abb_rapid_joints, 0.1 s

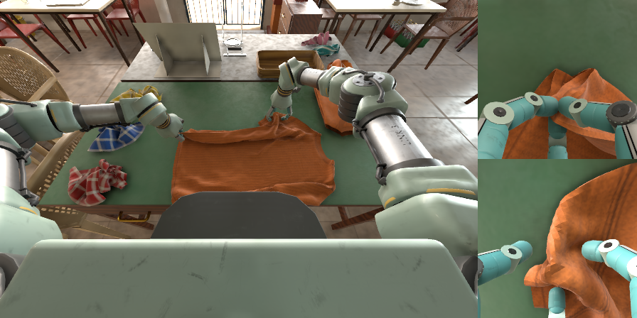R joints 85 15 -110 45 -104 75 5, 689 -182 837, 16 0 -99, -98 -8 -16, 55, tips 0 -36 147, 31 17 147, -31 18 147. L joints 84 50 -104 109 -145 76 24, 551 258 860, 41 0 -91, 83 -42 37, 1, tips 0 9 142, 7 -3 142, -7 -4 142. Torso joints 369. Base. Head 0 58. Camera 96 1 1389, 53 0 -85, 0 -100 0
T_ROB_R: MoveAbsJ [85.4,15.1,-110.2,44.9,-103.6,74.9,4.8], vmax, fine, tool0;
T_ROB_R: g_MoveTo 55.4;
T_ROB_R: Set_thumb [0.0,-35.7,146.9];
T_ROB_R: Set_index [30.8,17.5,147.1];
T_ROB_R: Set_middle [-31.4,17.6,147.0];
T_ROB_L: MoveAbsJ [83.9,49.9,-103.6,109.4,-145.0,75.5,23.9], vmax, fine, tool0;
T_ROB_L: g_MoveTo 0.8;
T_ROB_L: Set_thumb [0.0,9.3,142.4];
T_ROB_L: Set_index [7.1,-3.2,142.2];
T_ROB_L: Set_middle [-7.1,-3.8,142.3];
Set_torso [368.9];
Set_base [0.0,0.0,0.0];
Set_head [0.0,58.0];

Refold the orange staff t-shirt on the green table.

T_ROB_R: MoveAbsJ [85.9,15.5,-110.3,45.8,-103.7,75.1,5.1], vmax, fine, tool0;
T_ROB_R: g_MoveTo 62.1;
T_ROB_R: Set_thumb [0.0,-39.7,146.9];
T_ROB_R: Set_index [33.7,19.5,147.1];
T_ROB_R: Set_middle [-34.4,19.6,147.0];
T_ROB_L: MoveAbsJ [83.9,49.9,-103.6,109.5,-145.1,75.5,23.9], vmax, fine, tool0;
T_ROB_L: g_MoveTo 23.3;
T_ROB_L: Set_thumb [0.0,-11.5,128.2];
T_ROB_L: Set_index [-20.9,11.7,118.0];
T_ROB_L: Set_middle [20.9,12.0,118.0];
Set_head [-0.2,57.9];
